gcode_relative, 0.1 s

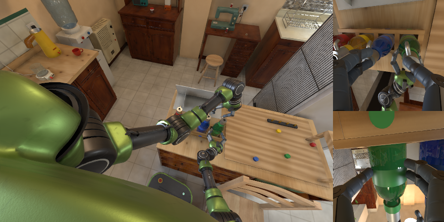R 572 -131 105, 97 14 -20, -15 99 0, 53, tips 0 -35 145, 12 34 147, -12 37 147. L 616 -84 272, -1 22 -98, 5 -97 -22, 52, tips 0 34 145, 12 -35 146, -12 -35 146. Base. Camera 95 30 965, 47 24 -85, 45 -89 0

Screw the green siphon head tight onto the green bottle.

T1 G91 G1 X0.0 Y0.0 Z0.0 A0.0 B0.0 C0.0 S38.7
T2 G91 G1 X-2.5 Y-9.5 Z-10.1 A-1.6 B-0.3 C0.1 S34.1
T2 M100 (thumb) 0.0 -10.7 -1.6
T2 M100 (index) 0.0 9.5 -1.4
T2 M100 (middle) 0.0 9.5 -1.4
